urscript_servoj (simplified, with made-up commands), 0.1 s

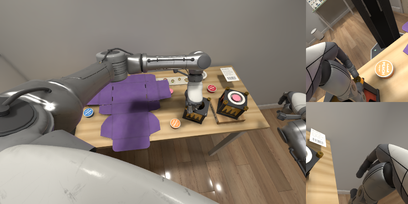R joints 12 43 -22 121 9 -68 42, 625 -336 993, 30 -5 -95, 95 0 31, 14, tips 16 29 122, 18 72 124, 7 47 80, -11 43 71. L joints 58 27 -62 88 100 -90 -87, 530 19 904, 0 0 -100, 89 45 0, 3, tips 18 -37 122, 18 -65 123, 7 -49 67, -12 -46 60. Torso joints 824. Base. Head 24 56. Camera 120 26 1510, 51 23 -83, 40 -92 0
right: servoj([0.2065, 0.7520, -0.3806, 2.1093, 0.1549, -1.1785, 0.7376])
right: rq_move(221)
right: set_thumb([0.016, 0.029, 0.122])
right: set_index([0.018, 0.072, 0.124])
right: set_middle([0.007, 0.047, 0.080])
right: set_ring([-0.011, 0.043, 0.071])
left: servoj([1.0181, 0.4645, -1.0814, 1.5298, 1.7454, -1.5668, -1.5149])
left: rq_move(247)
left: set_thumb([0.018, -0.037, 0.122])
left: set_index([0.018, -0.065, 0.123])
left: set_middle([0.007, -0.049, 0.067])
left: set_ring([-0.012, -0.046, 0.060])
set_torso([0.824])
set_base([0.000, 0.000, 0.0000])
set_head([0.4149, 0.9774])

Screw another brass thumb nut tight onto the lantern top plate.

right: servoj([0.2074, 0.7516, -0.3810, 2.1096, 0.1550, -1.1794, 0.7377])
right: set_thumb([0.016, 0.030, 0.123])
left: servoj([1.0276, 0.4526, -1.0889, 1.5111, 1.7500, -1.5943, -1.5607])
left: rq_move(255)
left: set_thumb([0.020, -0.058, 0.114])
left: set_index([0.023, -0.043, 0.111])
left: set_middle([0.007, -0.049, 0.068])
set_head([0.4128, 0.9774])
